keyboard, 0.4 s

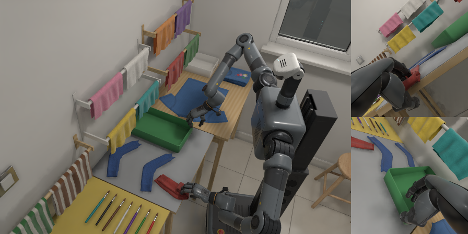R 202 1219 1236, 1 100 0, -99 1 -11, 35, tips 17 21 124, 26 72 125, 6 72 125, -15 73 121. L 157 1344 849, -59 76 26, 70 65 -30, 47, tips 17 -15 124, 26 -79 125, 6 -79 125, -15 -78 121. Base. Camera 1346, 5 68 73, 100 -7 0

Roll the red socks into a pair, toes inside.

L> a2 w1 i3 j7 x9 thumb 0 -6 0 index -1 2 0 middle 0 3 0 ring 0 5 0
